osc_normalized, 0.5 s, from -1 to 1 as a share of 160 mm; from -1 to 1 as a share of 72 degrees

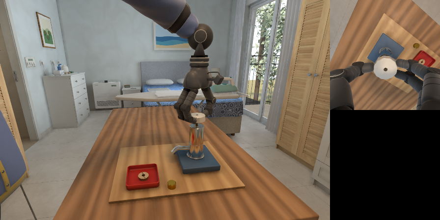R 838 90 996, 1 0 -100, -81 -58 -1, 48, tips 0 -36 161, 15 34 161, -15 34 162. Base. Camera 699 -468 1197, 5 96 -28, 100 -5 -1

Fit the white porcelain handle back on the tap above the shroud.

[-0.002, 0.003, -0.133, 0.000, 0.000, 0.000, 0.57, 0.000, 0.000, 0.000, 0.000, 0.008, 0.003, 0.000, 0.000, 0.000, 0.000, 0.000, 0.000]
